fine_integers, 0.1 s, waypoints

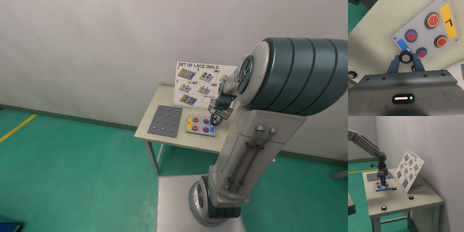R 418 -108 64, 0 0 -100, 69 72 0, 36. Base. Camera 3 147 582, 67 -3 -74, -4 -100 0
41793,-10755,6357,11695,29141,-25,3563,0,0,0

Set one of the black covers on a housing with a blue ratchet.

40540,-7937,6199,6980,30598,-60,2926,3,0,-6
